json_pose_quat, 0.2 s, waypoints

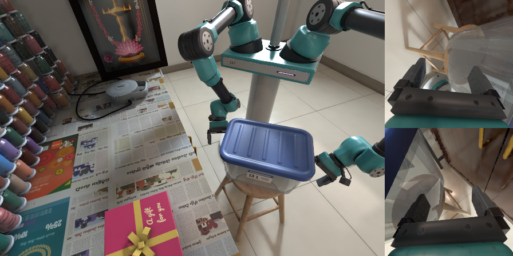R 528 -46 553, 78 42 -47, 38 -91 -18, 90. L 493 375 538, 41 -51 -76, 1 -83 56, 90. Camera 1108 238 1283, -57 -44 -70, -55 83 -8
{"right": {"position": [0.528, -0.046, 0.553], "rotation": [0.178, -0.848, -0.122, -0.484], "gripper": 0.090}, "left": {"position": [0.493, 0.375, 0.538], "rotation": [0.285, 0.935, 0.065, 0.202], "gripper": 0.090}}

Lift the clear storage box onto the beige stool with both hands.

{"right": {"position": [0.529, -0.038, 0.547], "rotation": [0.181, -0.848, -0.122, -0.483], "gripper": 0.094}, "left": {"position": [0.493, 0.365, 0.532], "rotation": [0.286, 0.935, 0.059, 0.203], "gripper": 0.094}}
